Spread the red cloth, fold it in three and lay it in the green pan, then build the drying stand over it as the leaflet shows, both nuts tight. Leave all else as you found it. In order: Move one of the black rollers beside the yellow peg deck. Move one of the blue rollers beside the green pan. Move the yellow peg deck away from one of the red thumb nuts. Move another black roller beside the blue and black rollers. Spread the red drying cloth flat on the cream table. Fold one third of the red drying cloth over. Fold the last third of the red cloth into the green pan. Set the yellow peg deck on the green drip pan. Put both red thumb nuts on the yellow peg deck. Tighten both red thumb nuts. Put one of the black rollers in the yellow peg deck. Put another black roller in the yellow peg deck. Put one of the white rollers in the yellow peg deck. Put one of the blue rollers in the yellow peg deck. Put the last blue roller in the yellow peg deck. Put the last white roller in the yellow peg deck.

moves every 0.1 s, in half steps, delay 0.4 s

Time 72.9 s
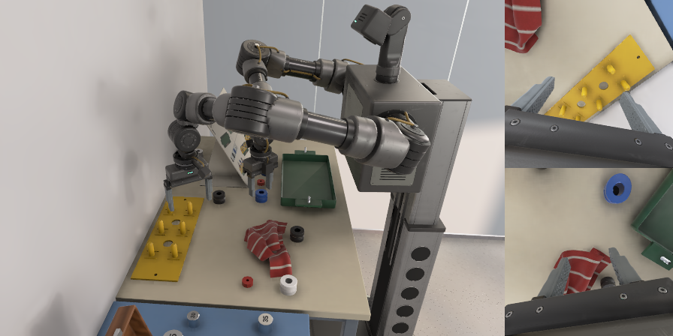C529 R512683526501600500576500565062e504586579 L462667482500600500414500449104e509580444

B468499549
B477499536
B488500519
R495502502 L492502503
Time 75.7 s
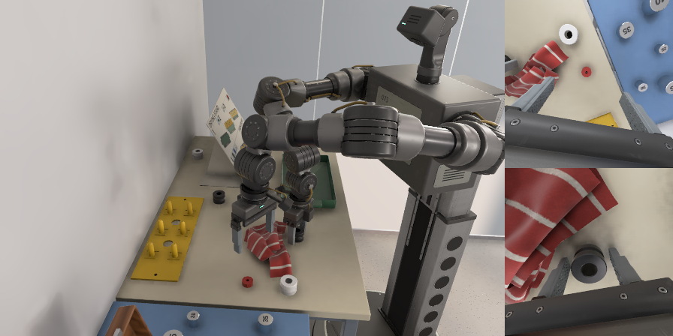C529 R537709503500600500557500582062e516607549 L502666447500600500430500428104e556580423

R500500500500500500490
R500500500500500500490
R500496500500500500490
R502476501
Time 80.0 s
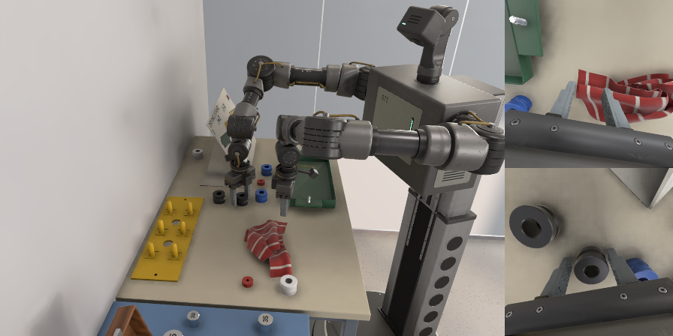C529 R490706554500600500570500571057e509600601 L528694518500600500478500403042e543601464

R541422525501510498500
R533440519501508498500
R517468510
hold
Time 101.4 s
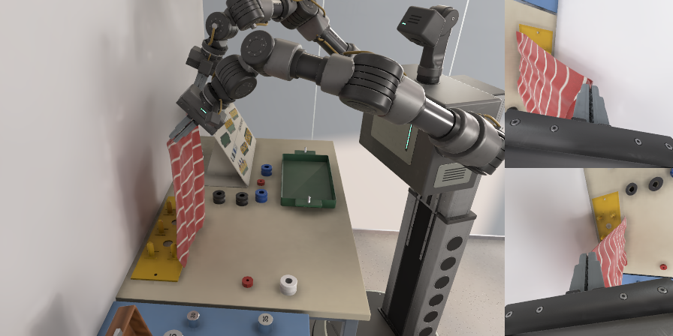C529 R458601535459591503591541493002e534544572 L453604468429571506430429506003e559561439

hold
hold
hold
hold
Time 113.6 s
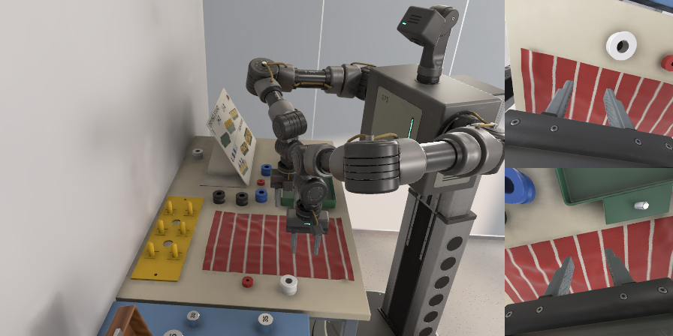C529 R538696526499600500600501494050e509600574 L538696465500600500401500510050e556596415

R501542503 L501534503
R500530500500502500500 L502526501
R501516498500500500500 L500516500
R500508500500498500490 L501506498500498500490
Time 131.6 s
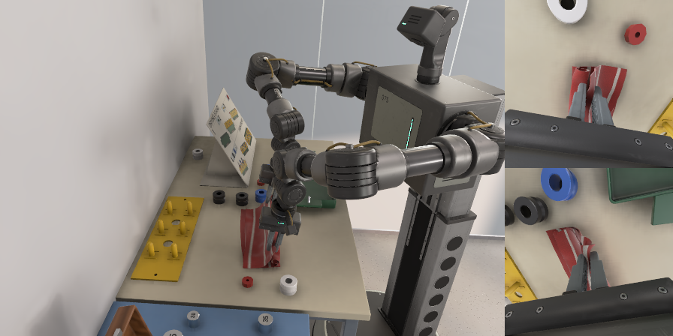C529 R516694531479598500598521496008e509595577 L516700475484599501401484505011e551604425

L503496499500500496526
L503496499
L503496499499500497511
L502496501500500496500
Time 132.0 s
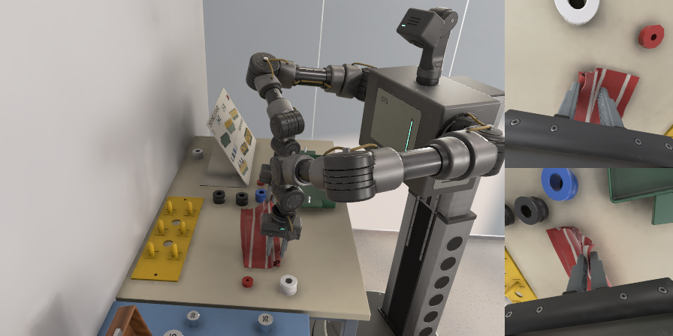C529 R516694531479598500598521496008e510595578 L518702475489599501401489504049e550605426

L502496501
hold
hold
hold
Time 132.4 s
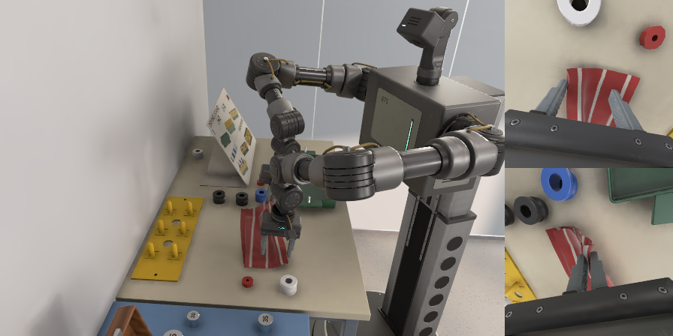C529 R516694531479598501598521496008e510595578 L518702475491600501401491504066e550604426

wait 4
L516496509499494497494
L532496517498490495500
L536506518498490495500
L531518514500490496500
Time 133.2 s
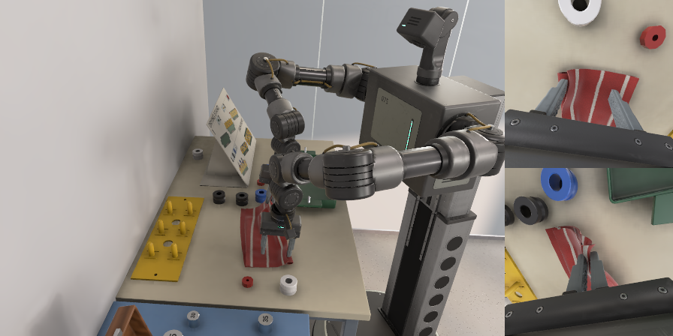C529 R516694531479598500598521496008e510595578 L518701475491600501400491504066e550604426

L518530508
L507536503
L500534500
L500528500
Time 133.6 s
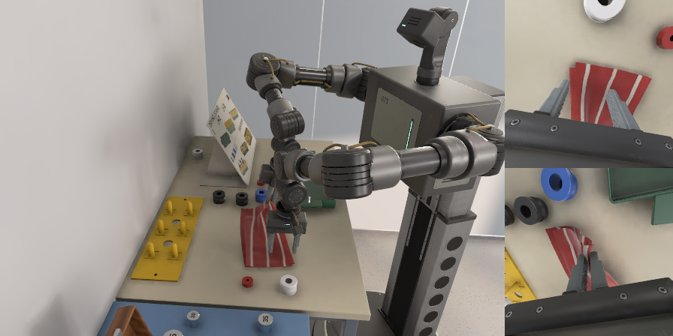C529 R516694531479598500598521496008e510595578 L525703478494600500400494497060e549606428

L502516501
L502506501500500500492
L498502499
L496502500500498500485
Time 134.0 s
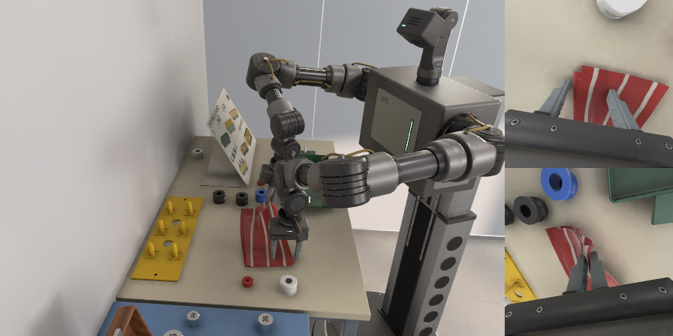C529 R516694531479598500598521496008e510595578 L526710478495600500400495496060e549611429

L493502501499500502500
L491502500499502502490
L491502500501500503490
L492502499501498503494
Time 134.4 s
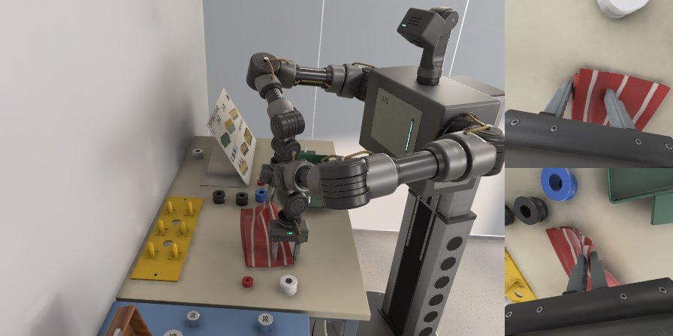C529 R516694531479598500598521496008e510595578 L525710478495600500400495496045e549612429

L492502499
L489502500499502502490
L491502500500502504492
L491502500500500504490
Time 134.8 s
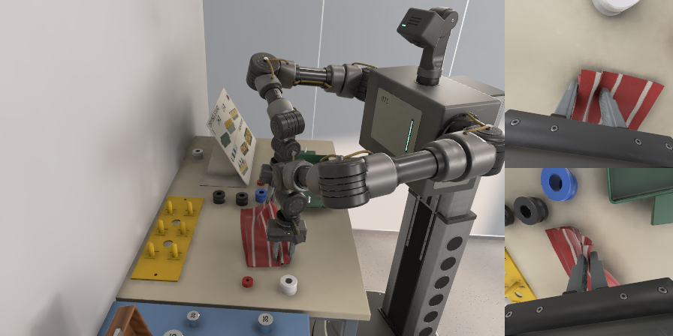C529 R516694531479598500598521496008e510595578 L523710478493600500400493496032e549612429

L492502499500500504500
L492502499499500506492
L491502500500500511500
L491502500501498513494
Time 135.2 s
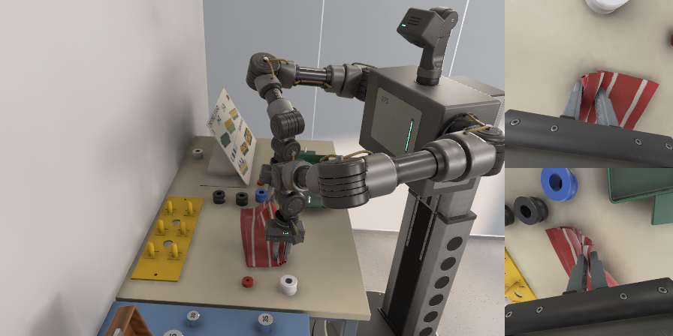C529 R516694531479598500598521496008e510595578 L521710478490600500401490496016e549612429

L491502500501500512494
L494504499500502509495
L494502499499500506495
Le498494504
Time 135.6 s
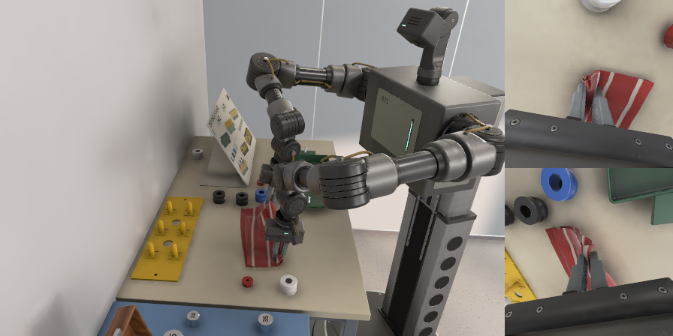C529 R516694531479598500598521496008e510595578 L520710478483599499402483496009e549612429

L496500498
L496498498500502500500
hold
L500498500
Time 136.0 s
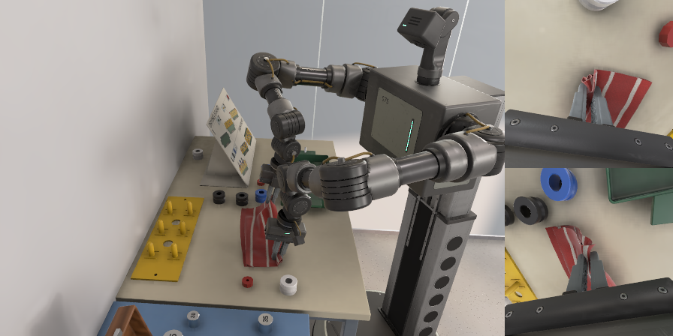C529 R516694531479598500598521496008e510595578 L519710478479598499402479496009e549612428

hold
hold
L496480498500502500500
L491460496500504500500
L487448494498504499500
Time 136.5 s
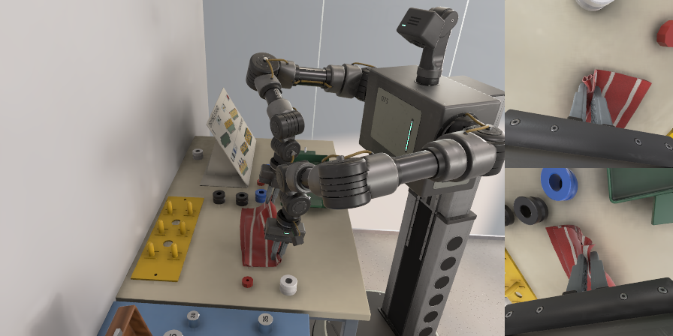C529 R516694531479598501598521496008e510595578 L519709478479598499402479497009e549611428

L489450495498504499500
L489452495498504499500
L489458495500504500500
L493474497
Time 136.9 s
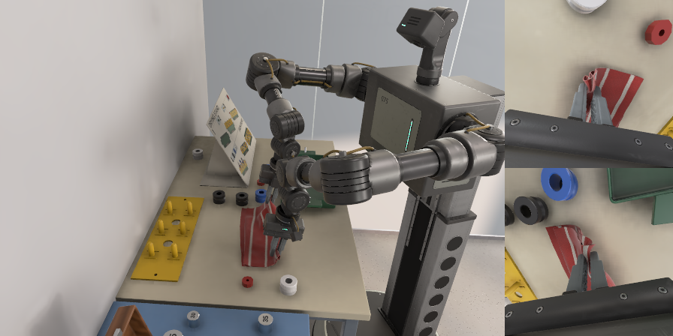C529 R516694531479598501598521496008e510595578 L517703477479598499402479499009e550606427

L498490499
hold
L500500500
hold
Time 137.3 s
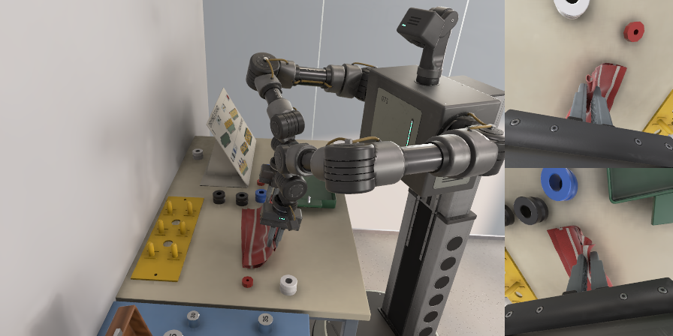C529 R516694531479598500598521496008e510595578 L515694476479598500402479502009e551600426

hold
L503514503500500496500
L506532507500500489500
L507546510501500487500
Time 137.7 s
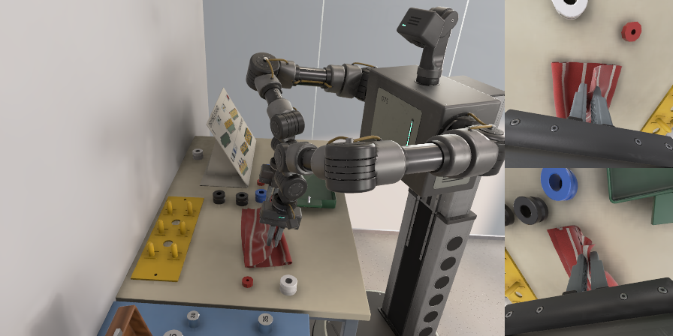C529 R516694531479598500598521496008e510595578 L515694476479598500402479502009e551600426

L507546510501500487513
L506532507502500490500
L505510504501500492527
L504496502500500496500e498488505
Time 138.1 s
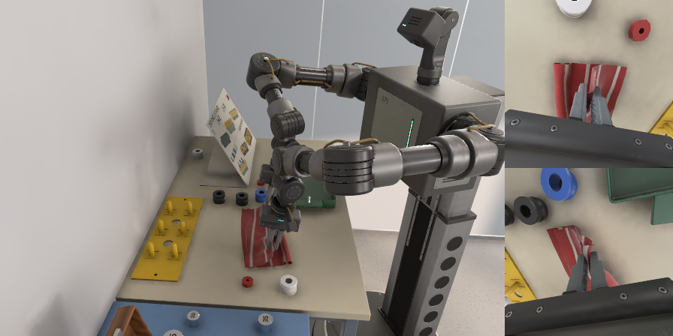C529 R516694531479598500598521496008e510595578 L516700478485599500401485501009e549604428

L506492501499500497516e499490502
L509492500499500497500e500492500
L509492500501500498506
L505492498501500498500
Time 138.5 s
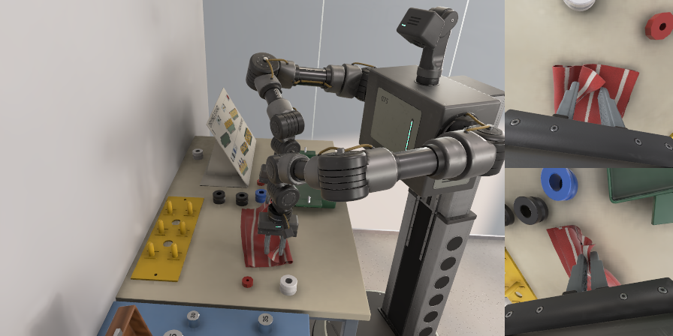C529 R516694531479598501598521496008e510595578 L517703478491600501400491501042e548607430

L507494499499500497500
L504494500499500497500
L504498502
hold
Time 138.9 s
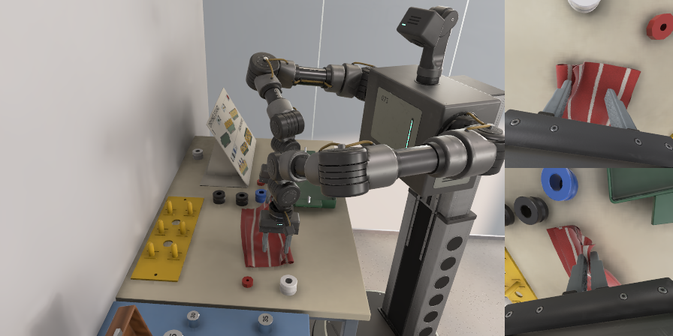C529 R516694531479598500598521496008e509595578 L518702478493600501400493501054e549605430

hold
L523498497500498500500
L544500496500496500500
L549508498500494500500
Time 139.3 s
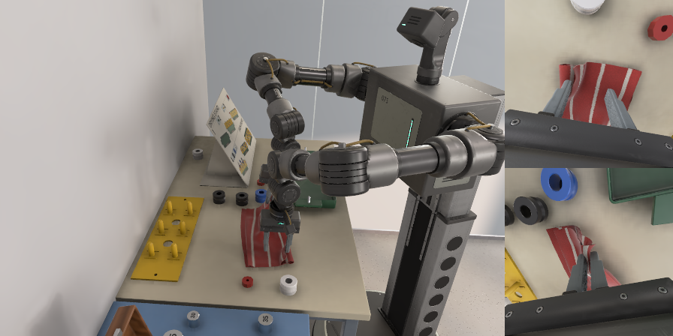C529 R516694531479598500598521496008e510595577 L519702479494600500400494501054e549605430

L538518499
L521528498499498497500
L507534499
L497532501
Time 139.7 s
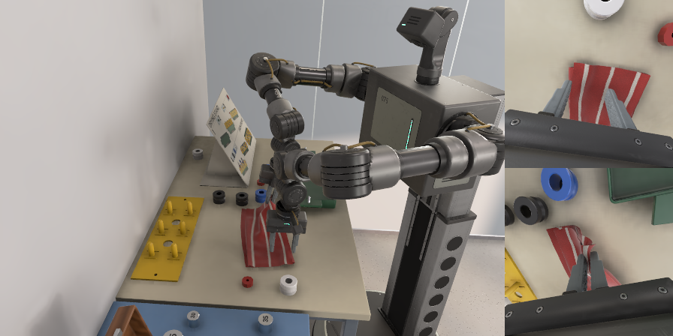C529 R516694531479598500598521496008e509595578 L527703478494600500400494498054e550605427

L493526501
L496514500
L500504500500500500494
L498502499
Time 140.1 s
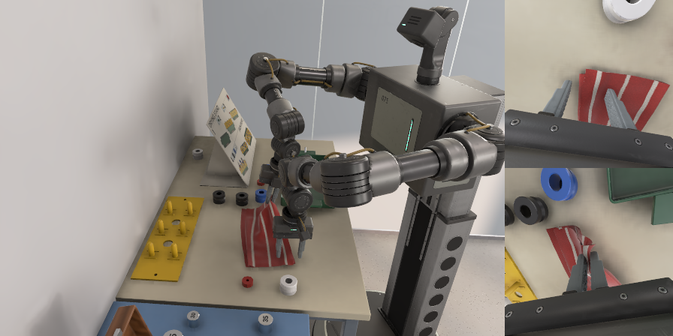C529 R516694531479598500598521496008e509595578 L528708478495600500400495498054e550610428

L496502500501498503487
L492502499501500503500
L489502500501500503480
L489504500
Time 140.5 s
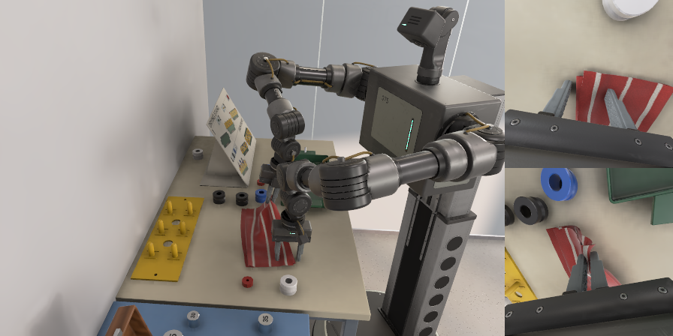C529 R516694531479598500598521496008e509595577 L528710478495600500400495498054e549612428

L491502500499500502490
L493502501500500504490
L493502501500500504490
L494502499500500504500
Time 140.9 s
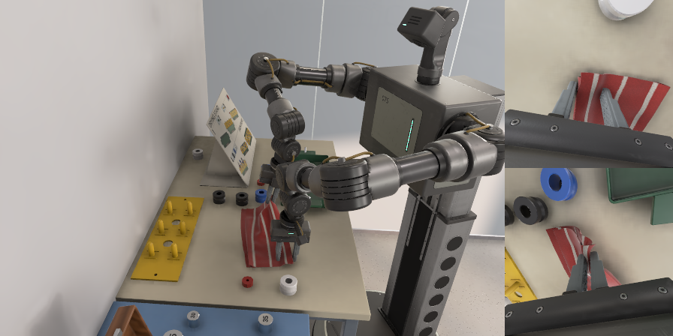C529 R516694531479598500598521496008e510595577 L526710478493600500400493498034e549612428

L492504499500500504494
L492502499499500506500
L491502500499502506495e499498502
L491504500500500509500e500498500
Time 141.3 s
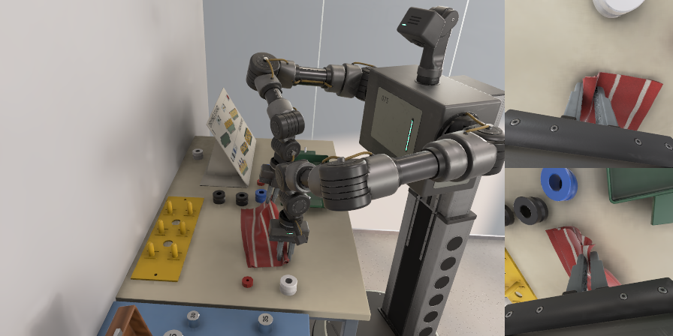C529 R516694531479598500598521496008e509595577 L524710478490600500401490498019e549612428

L491502500501498512500e502500496
L494502499501500512500
L496504498500502509500
L496502498500500504500
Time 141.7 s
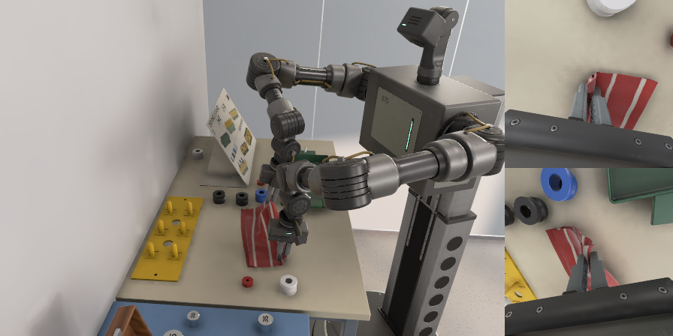C529 R516694531479598500598521496008e510595578 L523710478485599499401485498008e549611428

L496502498
L496500498
hold
L498498499500502500495
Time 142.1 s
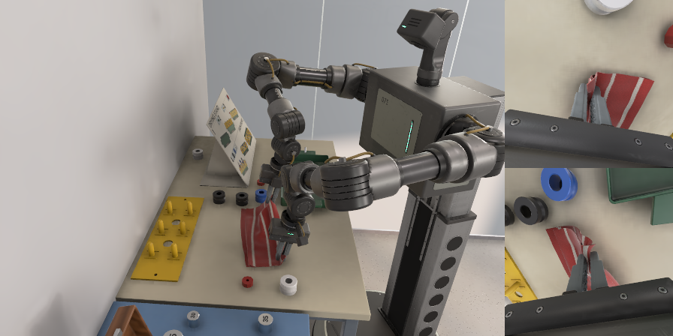C529 R516694531479598500598521496008e510595578 L522710478479598500402479498007e550611427

hold
hold
hold
hold
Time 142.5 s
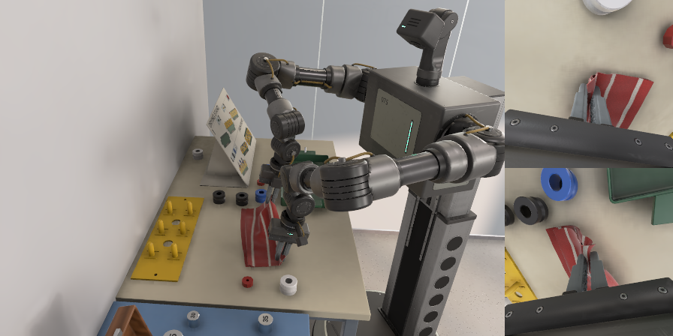C529 R516694531479598501598521496008e510595578 L522710478479598500402479498006e550611427

hold
L492482499500502500500
L485462495500504500500
L478450495500504500500
L478450495502506501500
L478450495502506501500
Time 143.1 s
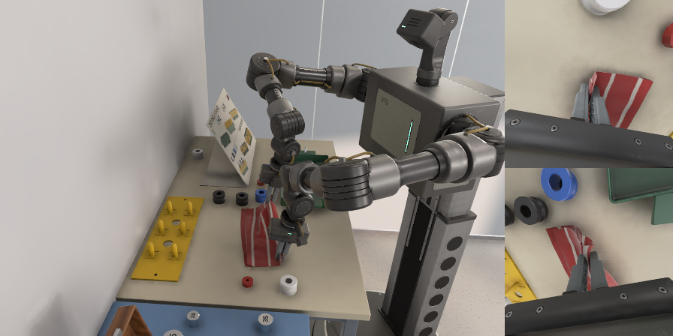C529 R516694531479598501598521496008e510595578 L520707477479598500402479499004e550610427

L481458494500504500500
L489474495
hold
hold
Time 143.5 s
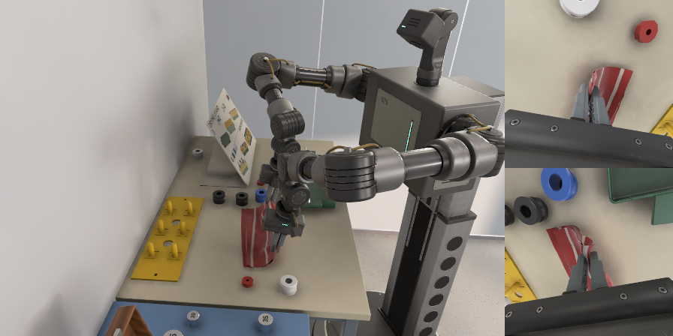C529 R516694531479598500598521496008e510595578 L516698476479598502402479503004e551603425

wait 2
R498484499 L499484502
R492466499502496501500 L497466501502498501500e503472497
R484444497502492501500 L496444500503494499500e507452499
R477428496502490501500 L494428499503490499500e509448500
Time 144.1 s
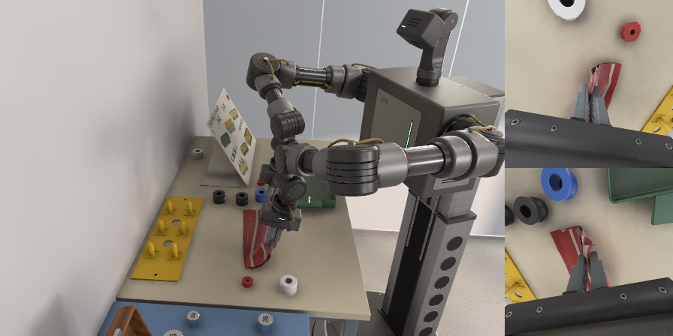C529 R516694531479598500598521496008e510595578 L515695476479598501402479503004e551601424

R469424495503488499500 L493424501503488499500
R463428494503486499500 L491428500503486499500
R457440494504484500500e518440508 L487440499503484499500
R453448492504482500500e521440503 L485448500502482501500
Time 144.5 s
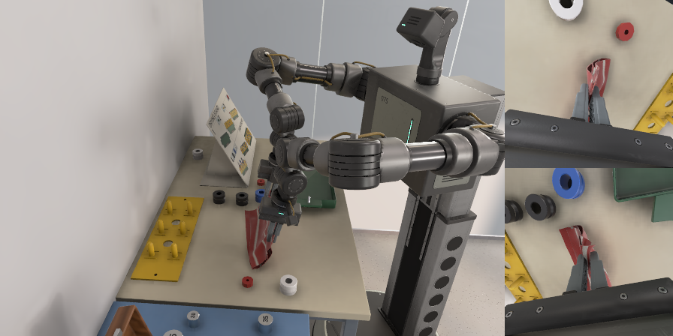C529 R513686530479598501598521500008e511587580 L514686476479598502402479500004e553592424

R448454489502480501500e515460505 L485456500500480500500e505458518
R441458489500476500500e508478512 L483458499500476500500e505450527
R431462488498472499500e505486513 L480460500498472499500e504456530
R424466488497470501500e502494510 L478464499496470498500e501462536
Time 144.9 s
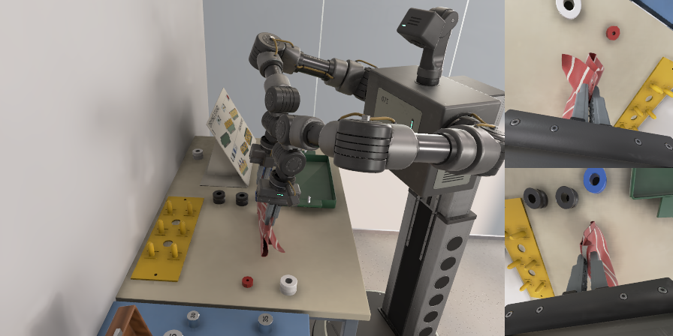C529 R504671529479598501597521513008e515575582 L511671476479598501403480488004e554584424

R420472483495468502500e497506507 L477470498496468500500e498464543
R420476483495468502500 L476476496495466502500e495474544
R435486488497474503500 L481486498495472502500e497484536
R452492489497480503500 L486492498497480503500e498488528
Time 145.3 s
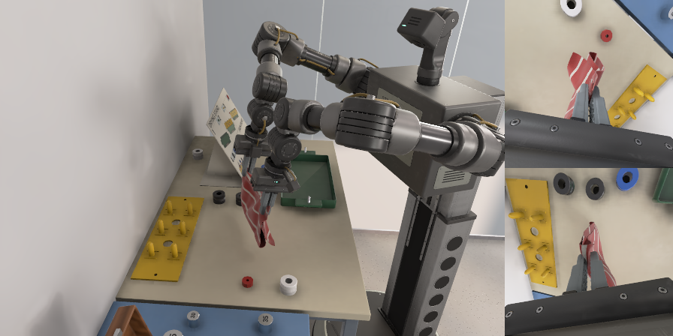C529 R490662526480598496593520531008e516572584 L508662475480598496407480469004e555575431

R476498494 L492496499497490501500e500492515
R493498497500496500500 Le499496506
hold
hold
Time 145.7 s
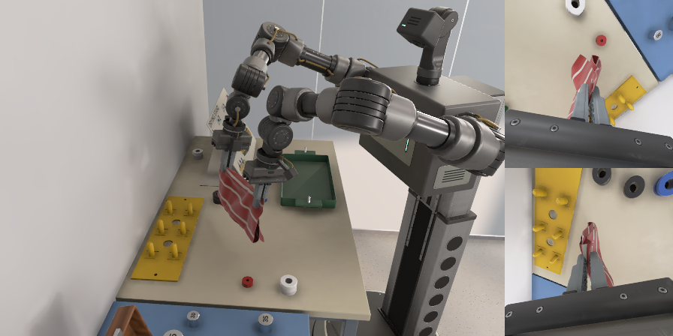C529 R477659523480598490586522546007e515573584 L504659475481598490414478453004e554571438

B500500499
B496500493
B490500481
R502498505 B483500468
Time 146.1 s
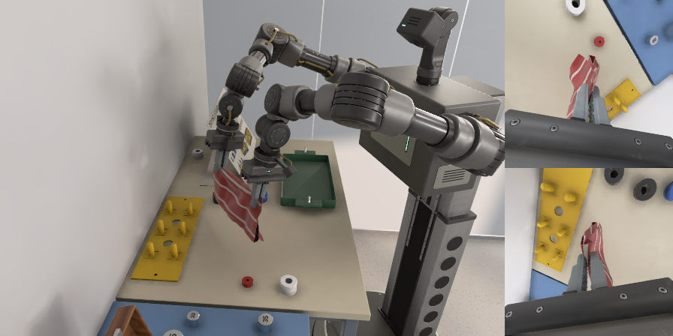C529 R475659523481597489584522549007e515573583 L503659475481597488416477451004e554570439

L506494507 B477501456
R506496507 L505496509 B471501445
R504498506 B467502437
B464502431
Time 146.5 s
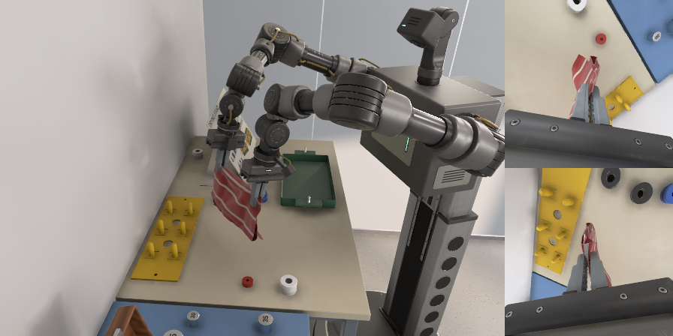C529 R477659529480598490586522546007e522573591 L503659480481598490414478454004e553570445

R502500500 L500498498 B461502425
L502498500 B460502425
B461503424
B464502427
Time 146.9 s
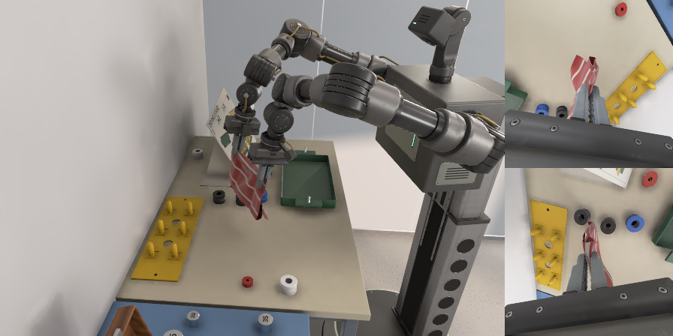C529 R495659565479597494593522528007e549573614 L511659511479597493406478473004e552570465

B468502437
B472502445
R496500494 L496502494 B477501455
L497500494 B484501470
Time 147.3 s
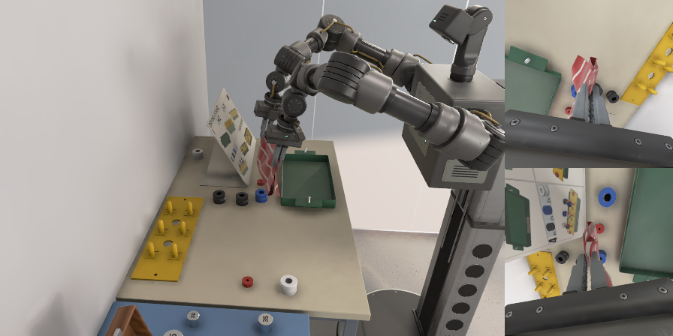C529 R520659594478597498597523509008e585573634 L524659539478597498403477491004e556570488

R497500496 B491500483
R495502495
L493504497
hold
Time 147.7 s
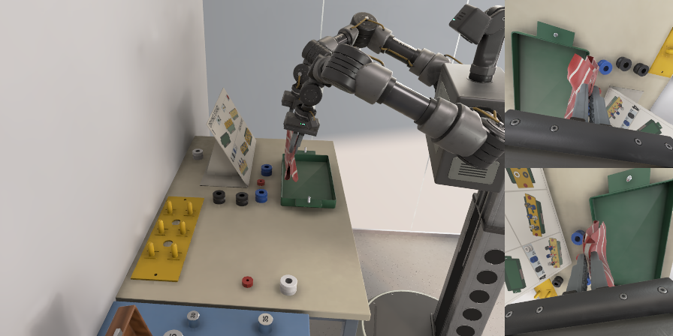C529 R542659613477597501597523494008e609573642 L538659558477597501403477506004e561570500

R500500500
hold
hold
hold
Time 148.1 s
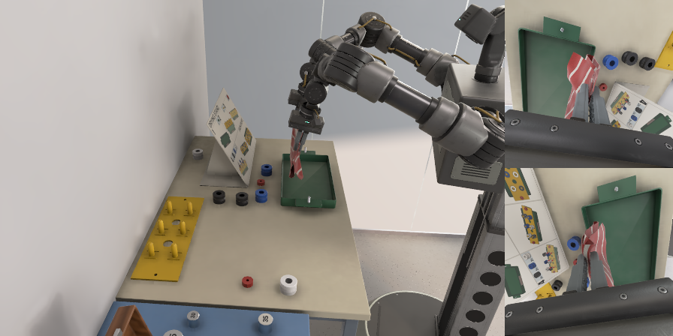C529 R544659614478597502597522493008e611573642 L539659559478597501403478507004e562570501

hold
hold
hold
hold
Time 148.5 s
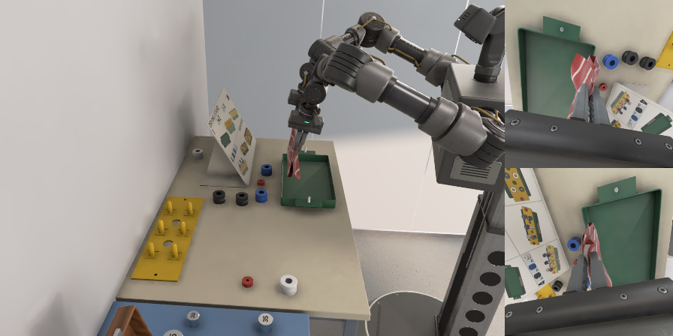C529 R544659615478597502597522492008e611573642 L540659560477597501403477508004e561570501

hold
hold
hold
hold
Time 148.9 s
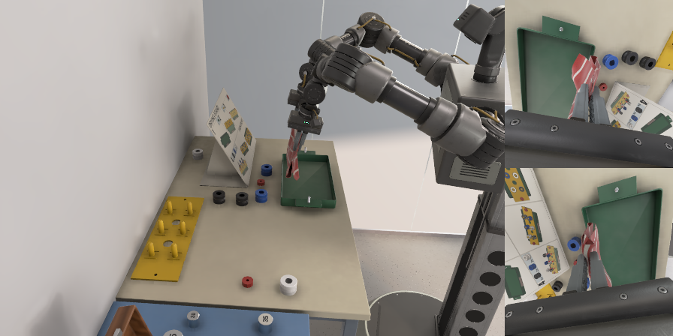C529 R544659615478597502597522492008e611573642 L539659560478597501403477508004e561570501

hold
hold
hold
hold
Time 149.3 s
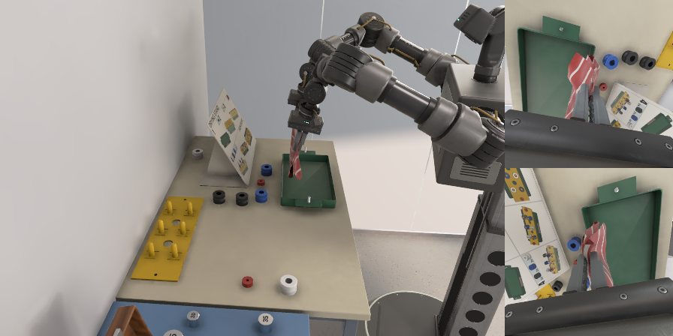C529 R544659615478597502597522492008e611573642 L539659560478597501403477508004e561570501

hold
hold
hold
hold
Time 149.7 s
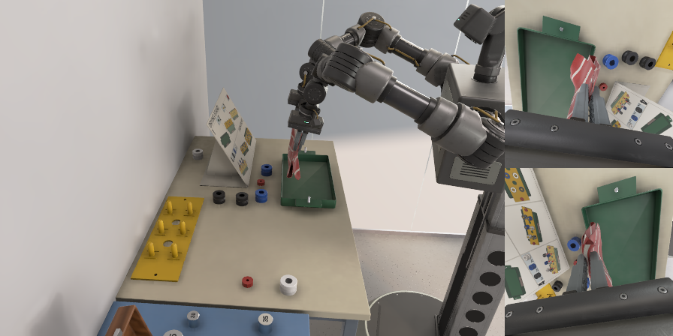C529 R544659615478597502597522492008e611573642 L540659560478597501403477508004e561570501

R500502500 L500502500
R498512502 L498512500
R495528505500500498500 L494528503500500498500
R489548508 L489548504
